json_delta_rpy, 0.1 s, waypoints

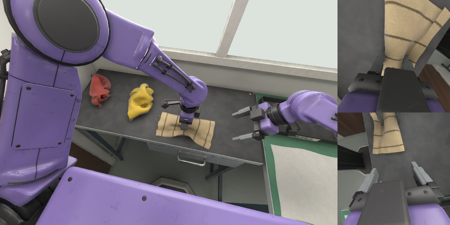R 400 -192 879, 1 53 -85, 100 -1 1, 94. L 414 4 817, 0 0 -100, -100 1 0, 50. Base. Head 12 58. Camera 118 14 1358, 52 11 -85, 21 -98 0

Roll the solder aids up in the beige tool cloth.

{"right": {"position": {"x": -0.5, "y": 0.5, "z": 0.4}}, "left": {"position": {"x": 1.0, "y": 0.6, "z": 9.5}, "rotation": {"roll": -0.2, "pitch": -0.5, "yaw": 0.0}, "grip": 0.51}, "head": {"pan": -0.4, "tilt": -0.2}}
